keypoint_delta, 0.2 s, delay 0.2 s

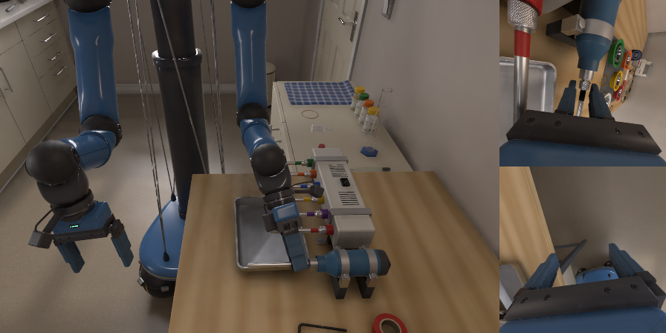R -285 563 401, 18 97 -18, -98 18 -2, 94. L 109 587 417, 28 66 -69, 3 -73 -68, 27. Camera 1520, 1 62 78, 100 -1 0

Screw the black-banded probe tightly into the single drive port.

R500501499 L500501500500499498500499497
